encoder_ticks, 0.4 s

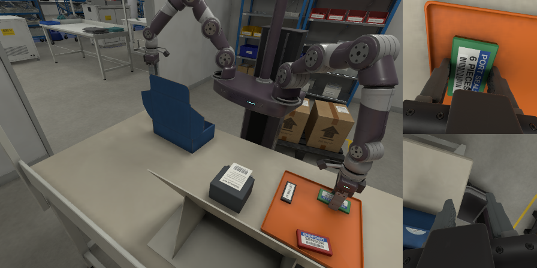R joints 50 32 -6 110 0 44 0, 316 -493 201, 0 0 -100, -77 -64 0, 48. L joints 61 51 8 102 -1 18 40, 255 537 17, 0 1 -100, 98 17 0, 58. Torso joints 730. Base. Camera 935 525 592, -59 -58 -56, -72 69 4
2617,2411,1982,3298,2046,2549,2050,48,2739,2625,2141,3214,2041,2253,2502,58,730,0,0,2048

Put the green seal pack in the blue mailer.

2617,2411,1982,3298,2046,2549,2050,48,2738,2619,2140,3217,2039,2260,2505,52,730,0,0,2048
